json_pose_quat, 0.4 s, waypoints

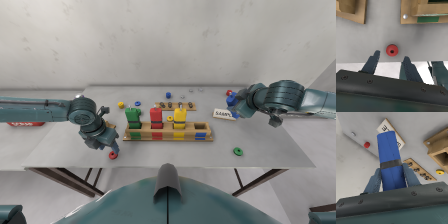R 486 -274 177, 71 -1 -71, -55 63 -55, 49. L 349 234 58, 0 0 -100, -26 -97 0, 56. Base. Head 0 45. Camera 111 0 503, 71 0 -71, 0 -100 0
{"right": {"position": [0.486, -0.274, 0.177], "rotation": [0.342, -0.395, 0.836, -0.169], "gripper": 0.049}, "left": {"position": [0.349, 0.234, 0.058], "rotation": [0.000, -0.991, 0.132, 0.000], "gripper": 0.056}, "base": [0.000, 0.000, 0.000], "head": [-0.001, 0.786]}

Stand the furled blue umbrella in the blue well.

{"right": {"position": [0.463, -0.181, 0.193], "rotation": [0.379, -0.093, 0.919, -0.045], "gripper": 0.040}, "left": {"position": [0.349, 0.233, 0.059], "rotation": [0.000, -0.991, 0.134, -0.001]}}
